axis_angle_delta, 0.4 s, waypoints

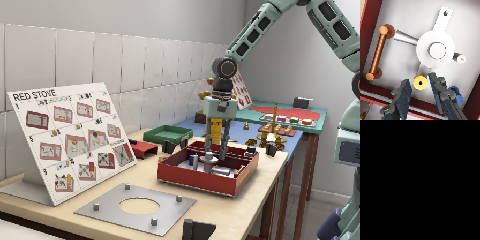R 460 139 892, 0 1 -100, 81 59 1, 34. Base. Camera 110 1331 1236, 37 -91 -19, -92 -39 8

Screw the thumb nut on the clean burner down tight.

position: 0.1 0.0 -0.9; rotation: 0.00 0.00 1.00 50.8
base: 0.0 0.0 0.0
